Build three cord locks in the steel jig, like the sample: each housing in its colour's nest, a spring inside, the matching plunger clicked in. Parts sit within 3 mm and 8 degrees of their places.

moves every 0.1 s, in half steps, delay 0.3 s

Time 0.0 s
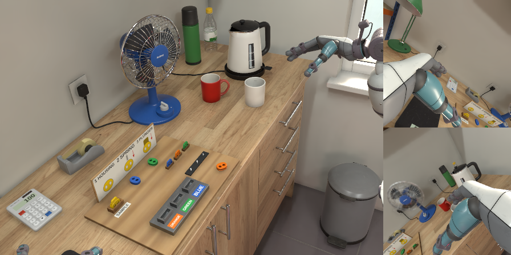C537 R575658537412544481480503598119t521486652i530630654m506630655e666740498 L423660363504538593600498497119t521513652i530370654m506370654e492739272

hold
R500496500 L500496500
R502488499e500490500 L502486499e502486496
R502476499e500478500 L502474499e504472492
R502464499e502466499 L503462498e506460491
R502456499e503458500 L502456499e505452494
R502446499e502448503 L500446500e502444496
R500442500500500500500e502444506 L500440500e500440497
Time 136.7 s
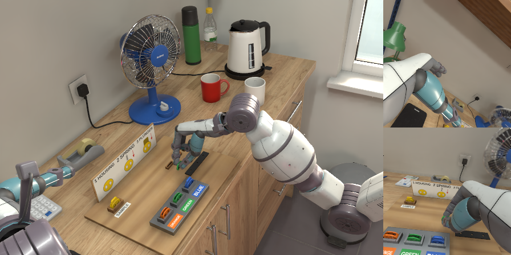C537 R476694463459588477427483566000t522548653i525568655m509555579e599730443 L423607363504537593600499496119t521513652i530370654m506370654e498682268

R499514446502500506500e521512491
R499516466
R501518484501498502500
R501512494
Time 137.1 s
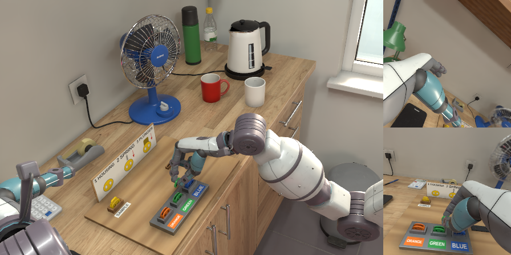C537 R475695446454587481428476565000t522548653i525568655m509555579e603734439 L423608363504537593600498496119t521513652i530370654m506370654e498682269

hold
hold
hold
R500504500
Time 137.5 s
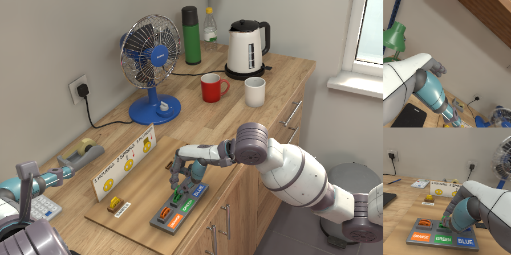C537 R475697443453586481428475565000t522548653i525568655m509555579e606735438 L423607363504537593600499496119t521513652i530370654m506370654e498682268

R501508502
R501510502
R500508500
R500508500
hold
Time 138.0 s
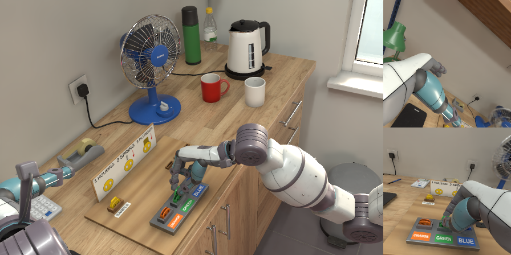C537 R475698443453586481428475565000t522548653i525568655m509555579e607735438 L423607363504537593600499496119t521513652i530370654m506370654e498682268

R502504499
R503502498
R505504496
R503502498499500498500
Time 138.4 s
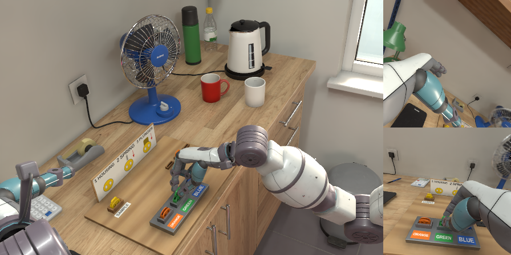C537 R475700443453586481428475565000t522548653i525568655m509555579e608735437 L423607363504537593600499496119t521513652i530370654m506370654e498682268

R497502502493500488500
R489500506485500474500
R485500507479500466500
R485500507480500467500e430458534
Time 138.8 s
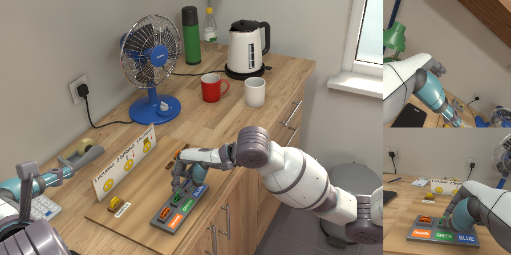C537 R476700443453586481428476565000t522548653i525568655m509555579e608736437 L423607363504537593600499496119t521513652i530370654m506370654e498682268

R491498504487500477500e458468534
hold
R503498500
hold
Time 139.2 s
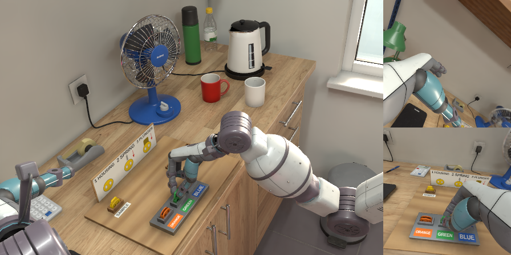C537 R474701444472591469426500567000t522548653i525568655m509555579e596730440 L423608363504537593600498496119t521513652i530370654m506370654e498682268

hold
hold
R500504500
R500504500
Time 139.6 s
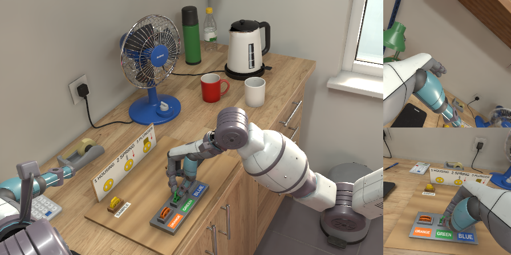C537 R474700444474591468426502567000t522548653i525568655m509555579e594728443 L423607363504537593600499496119t521513652i530370654m506370654e498682268

R500506500
R500504500503498500500
R500506500
Rt501503499i501497499
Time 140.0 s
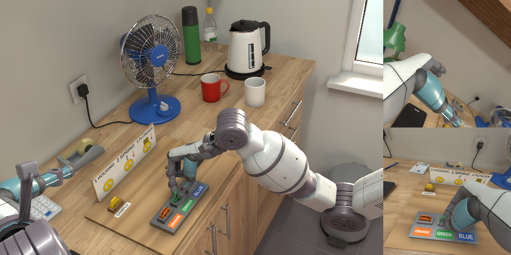C537 R474701444474591468426502567000t522548653i525568655m509555579e594728443 L423607363504537593600499496119t521513652i530370654m506370654e498682268

Rt499500500i500499500
Rt500499500i500501500
hold
R500502500t500499500i500501500
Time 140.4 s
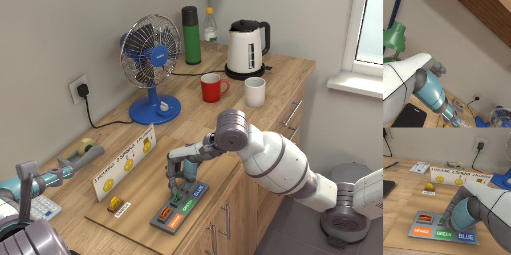C537 R474702444474592469425501566000t522547653i525568655m509555579e595728443 L423607363504537593600499496119t521513652i530370654m506370654e498682268

Rt500499500i499502500
Rt500495500i499506500m500500501
Rt500494500i499506500m500498504
Rt500496500m500499509
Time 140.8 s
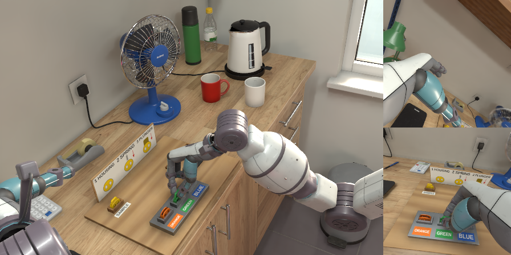C537 R474702444474592469425501566000t521546653i525570655m509555579e595728443 L423607363504537593600499496119t521513652i530370654m506370654e498682268

Rt500498500m500499507
R500498500
R500494503m500500503
R500490503
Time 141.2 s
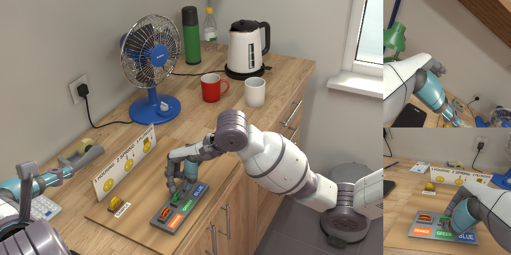C537 R474702444474592469425501566004t521541653i524576655m509553585e595728443 L423607363504537593600499496119t521513652i530370654m506370654e498682268

R498488501m500500503
R500486500i500498500m500501504
R500488500t500504500i500495500
R500492500
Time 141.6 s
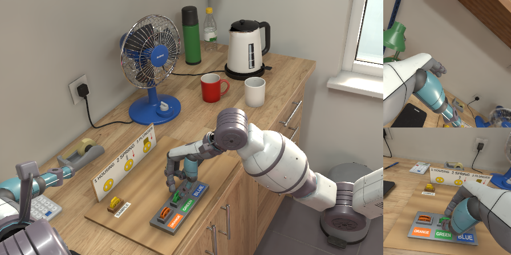C537 R474701444474592469425501566004t521540653i524576655m509553589e595728443 L423607363504537593600499496119t521513652i530370654m506370654e498682268

Ri501494500
Rt500503500i501494500
R500504500t500503500i501494500
hold
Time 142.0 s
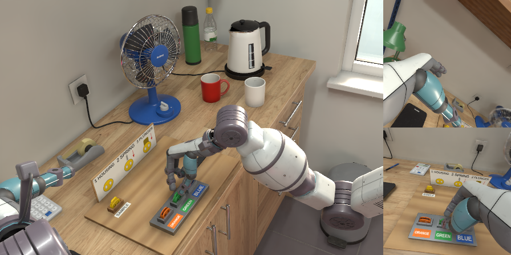C537 R474699444474592469425501566000t521543653i524572655m509554593e593727444 L423607363504537593600499496119t521513652i530370654m506370654e498682268

R500504500t500503500
Rt500503501
Rt500504501i500499500
Rt500504500
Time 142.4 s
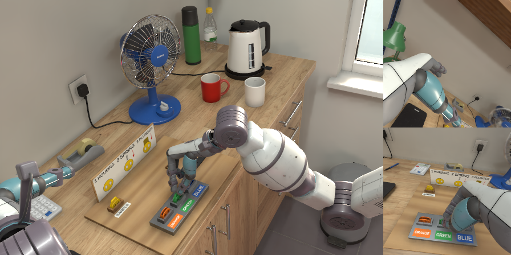C537 R474699444474592469425501566000t521547653i525566655m509554593e593727444 L423607363504537593600499496119t521513652i530370654m506370654e498682268

Rt500504499i500495499m500500499
Rt500502499i500498499
Rt500502499i500498499
R500506500t501505499i501496499m500500499
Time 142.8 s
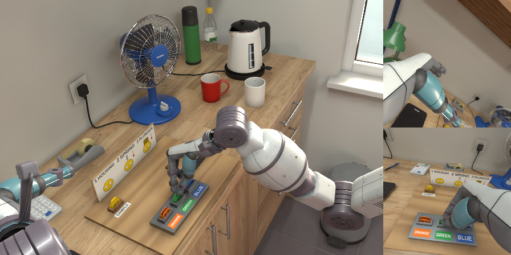C537 R474699444474592469425501566000t521549654i525566656m509554593e593727444 L423607363504537593600499496119t521513652i530370654m506370654e498682268

R500514500i501495499m500500497
R500516500t500505499m500500496
R500514500t500506498i501491497
R500516500
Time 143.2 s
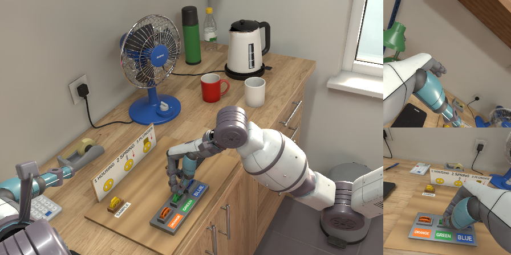C537 R474700444474592469425501566000t521550654i525566655m509554591e594727444 L423607363504537593600499496119t521513652i530370654m506370654e498682268

R497518500
Rm500500501
hold
hold
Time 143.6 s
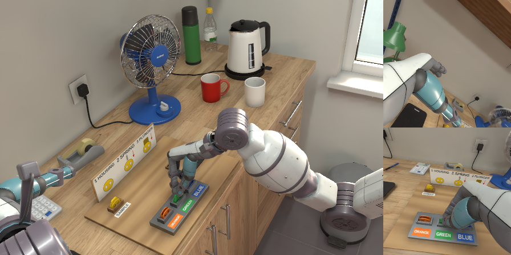C537 R474701444473591469425500566000t522550653i525564655m509554588e595728443 L423607362504537593600499496119t521513652i530370654m506370654e498682268

R498496501
R499490498t500506498
R497482500t500502499i500497499m500500501
R500474500t500495499i499506500m500500503
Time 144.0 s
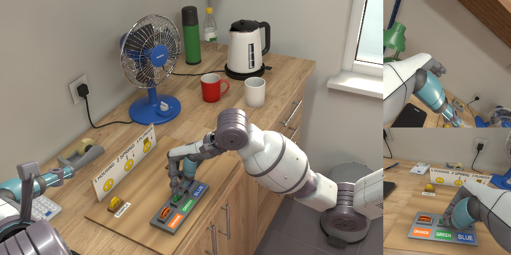C537 R474701444473591469425501566000t522550653i525563655m509554589e595728443 L423607362504537593600499496119t521513652i530370654m506370654e498682268

R500470510t501491500i498516502m500500504
R500476520t501492500i499512500
R499484541i499508500
R499490558
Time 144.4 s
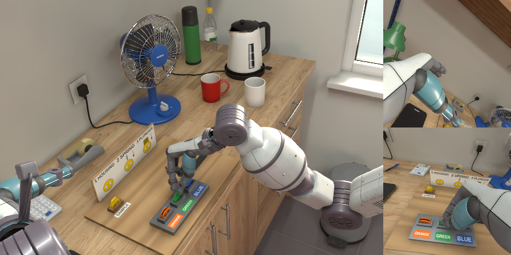C537 R474697444474592469425501566000t521547653i525566655m509554591e592727444 L423607363504537593600499496119t521513652i530370654m506370654e498682269

R500500576
R500502588497502500500
R499506601
R499510607
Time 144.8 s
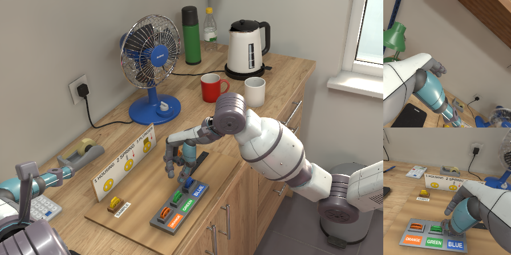C537 R474694453474592469425501566005t522540653i524576655m509554593e591724448 L423607363504537593600499496119t521513652i530370654m506370654e498682268

R500516608
R502518607
R501520600500502500500
R500524588
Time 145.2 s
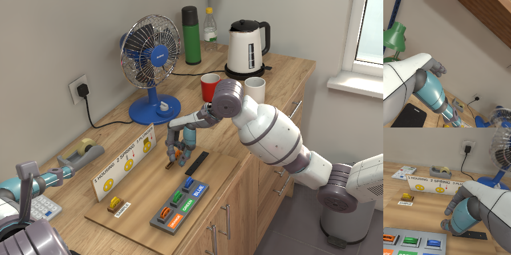C537 R474695473475591468425502567005t522540653i524577655m509554593e593721455 L423607363504537593600499496119t521513652i530370654m506370654e498682268

R500526573
R499526558
R500526536
R499524516
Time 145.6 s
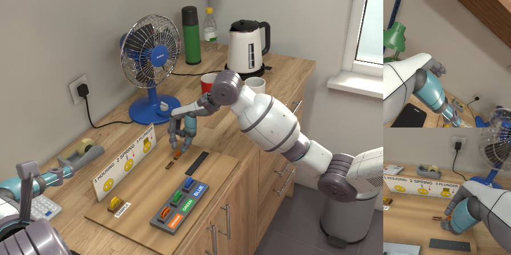C537 R474700494475591468426503567005t522540653i524577655m509554593e596717463 L423607363504537593600499496119t521513652i530370654m506370654e498682268

R501518502
hold
hold
R500500500
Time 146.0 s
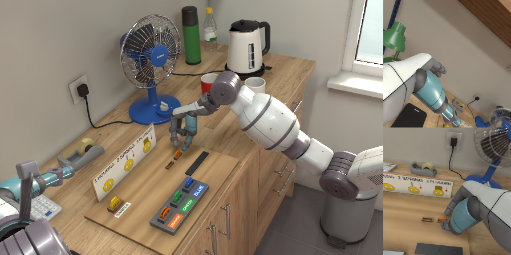C537 R474705499475591468426503567005t522540653i524577655m509554593e597717464 L423607363504537593600499496119t521513652i530370654m506370654e498682268

hold
R497504500
R493508498
R489512496
R486512495
R490512497
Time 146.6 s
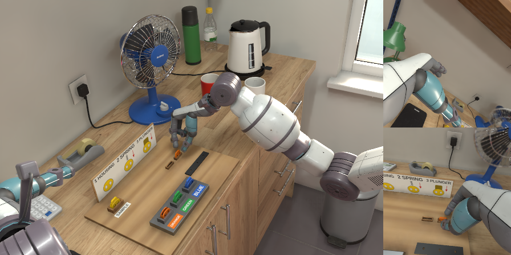C537 R474705499474591468426503567005t522540653i524577655m509554593e598717464 L423607363504537593600499496119t521513652i530370654m506370654e498682268

R494512499
R500512500
R500512500
R500508500
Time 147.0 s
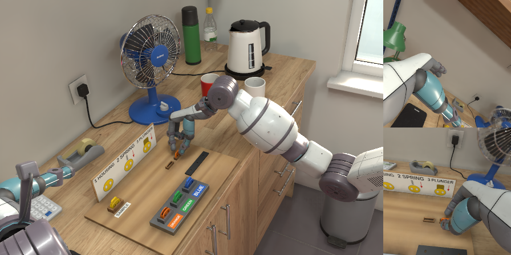C537 R472707498475591468426503567005t522540653i524577655m509554593e597717463 L423607363504537593600499496119t521513652i530370654m506370654e498682268

R500504500
hold
Rt500504500i501496500
R500500500t500505500i501494500
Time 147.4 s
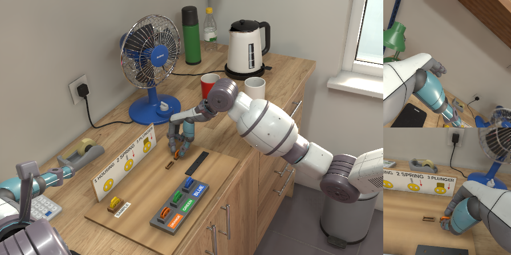C537 R471710498474591468426503567005t522540653i524577655m509554593e598718462 L423607363504537593600499496119t521513652i530370654m506370654e498682268

Rt500505500
Rt499505500i500494500
Rt499504500i500494500
Rt500505500i501494500
Rt500502499i500497499
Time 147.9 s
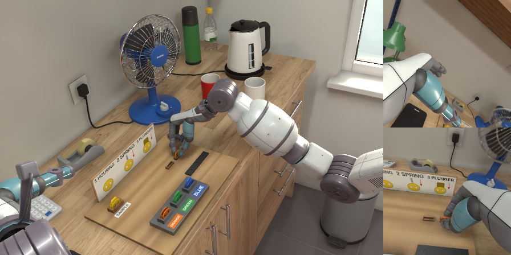C537 R471710498474591468426503567000t522545653i524572655m509554593e598718462 L423607363504537593600499496119t521513652i530370654m506370654e498682268

Rt501506498i501494498m500500498
Rt501507497i501493497m500499496
hold
Rt501508498i502492498m500500496
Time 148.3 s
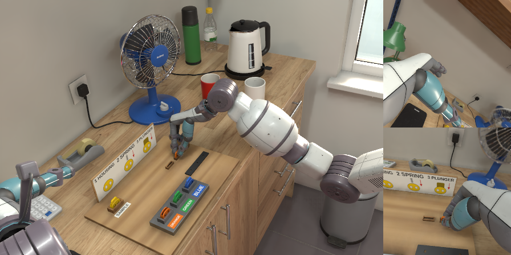C537 R471710498474591468426503567000t521547654i525568656m509554593e598718462 L423607363504537593600499496119t521513652i530370654m506370654e498682268

R500498500i501492498m500500496
R500486500m500500496
R499474496501502502500m500500496
R499464476502502503500
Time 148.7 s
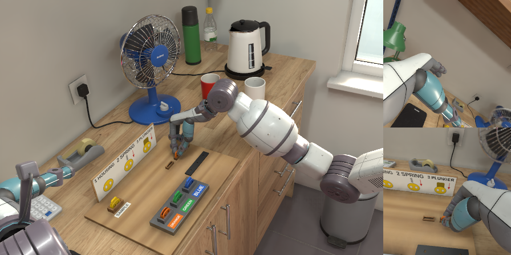C537 R471710498474591468426503567000t521548653i525568655m509554589e598718462 L423607363504537593600499496119t521513652i530370654m506370654e498682268

R498466451504500505500m500500496
R497466427506498508500
R496470410506500508500m500501497
R495474395506500511500
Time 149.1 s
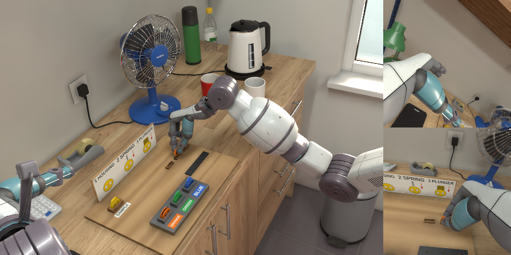C537 R471706497473591469427501568000t521548653i524568656m509554584e597718462 L423607363504537593600499496119t521513652i530370654m506370654e498682268

R494474386506500511500
R494480384506498511500m500501498
R494482384506498511500
R494488384506500511500
